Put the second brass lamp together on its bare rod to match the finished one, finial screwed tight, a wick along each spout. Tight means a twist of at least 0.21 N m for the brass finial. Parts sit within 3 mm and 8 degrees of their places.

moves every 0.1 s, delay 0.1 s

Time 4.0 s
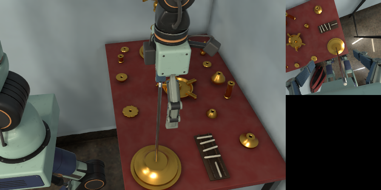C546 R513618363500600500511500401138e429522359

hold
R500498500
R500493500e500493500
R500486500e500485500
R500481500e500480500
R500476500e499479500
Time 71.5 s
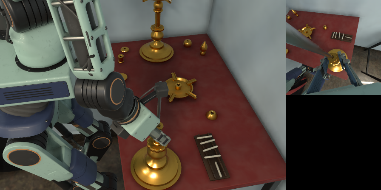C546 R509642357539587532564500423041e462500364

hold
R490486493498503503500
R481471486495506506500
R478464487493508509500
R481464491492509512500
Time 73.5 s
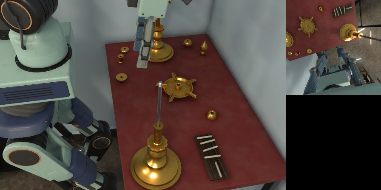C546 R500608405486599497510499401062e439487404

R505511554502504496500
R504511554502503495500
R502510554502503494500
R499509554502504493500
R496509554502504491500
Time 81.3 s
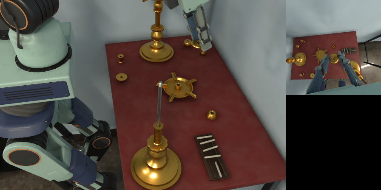C546 R535594391536592516540501408036e437487402

R478488453501487496500
R472489455501489496500
R468490459502490497500
R465491463502492497500
R466493468502494497500
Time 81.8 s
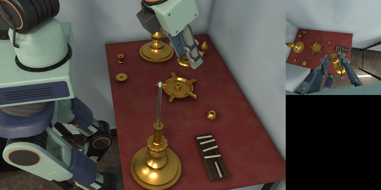C546 R518587365538588528559500419036e435487400

R474495478501495498500
R482498486501496499500
R490500493
R495500496
hold
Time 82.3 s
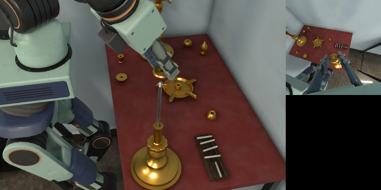C546 R509586358539586532563500423036e435487399

hold
hold
R500509501
R501518501
R501522500
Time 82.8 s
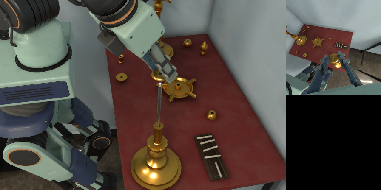C546 R510590358539587532563500423036e437487397

R501522500
R500531500
R500541500
R500546500
R500546500
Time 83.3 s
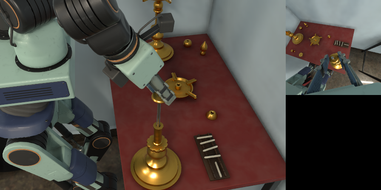C546 R510611358539586532564500423036e447489389

R500545500e524510474
R500539500
R500529500
R500518500499500500517
R500508500
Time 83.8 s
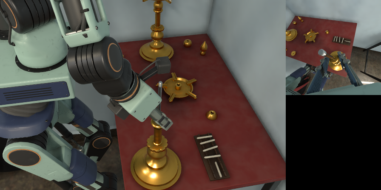C546 R510627358539586532564500423040e457494377

R500502500
hold
hold
hold
R495483495500496500500
R492465492500493501500
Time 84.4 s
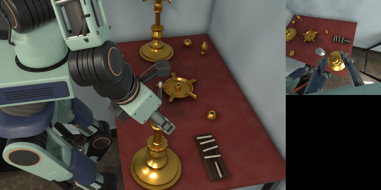C546 R509625357538586532565500424054e456493378

R498453498500491501500
R508451509500489501500
R517454520500488501500
R521461530500488500508
R524474539500487500500
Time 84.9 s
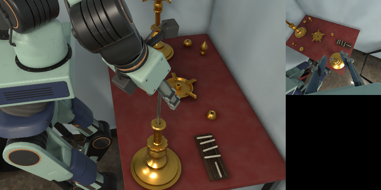C546 R513603361531587537577500436053e446488391

R525486546500486501500
R524498550500486501500
R521506550500488500500
R519511551501488499500
R518514551501487499500
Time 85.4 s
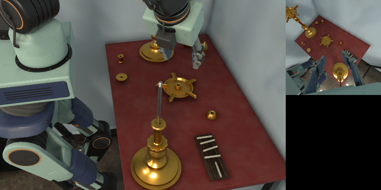C546 R526600390519588543591500459062e450489394

R517515550500487500500
R515514551500487500500
R513511552500487499500
R511508553500486499500
R509505553501485499500
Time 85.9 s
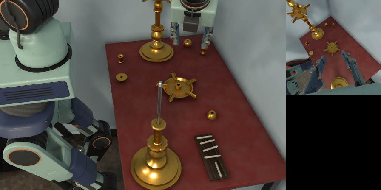C546 R535607418507588546599500484062e461491396

R508504553501484500500
R508506553501484500500
R507509553501486499500
R507514551501488499500
R507519550501489500500
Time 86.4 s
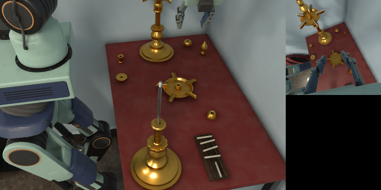C546 R539611444495588547599500510062e475497401

R508525547501491500500
R509529544501493499500
R509532544501494499500
R510534541501495499500
R510536540501496499500
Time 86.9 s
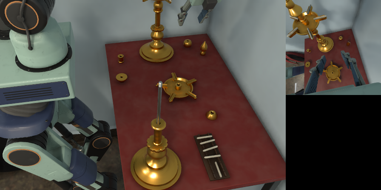C546 R543626470487587547597501526062e493510409

R510537539501496499500
R510538538501496499500
R510540537501497500500
R510539536500497500500
R509539535500497499500e517539528
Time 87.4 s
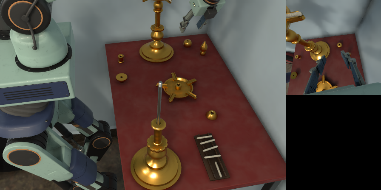C546 R549649493481587546594501535062e508530422

R509540533501497499500e513540528
R508538530501497499500e512542525
R506531522501496499500
R504522514
R502511506500499499500
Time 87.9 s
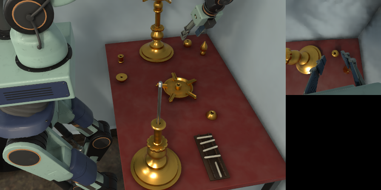C546 R552666507478586545591501541062e514550434

hold
hold
hold
hold
hold
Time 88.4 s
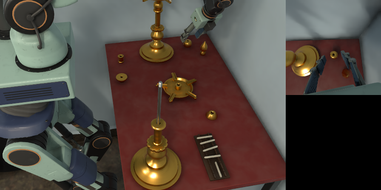C546 R553667507479587545591501542061e514551434

R498511507
R495521512
R495525509
R499519502
R500511499
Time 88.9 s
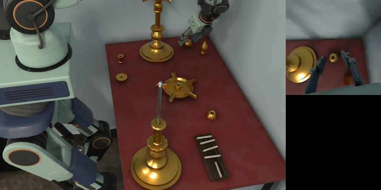C546 R551677511478587545591501542062e515558437

hold
hold
R500500500
hold
R500500500500500499460
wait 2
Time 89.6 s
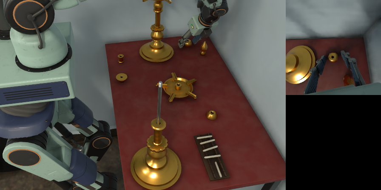C546 R551677511480587545591500542051e515558437

hold
hold
hold
hold
hold
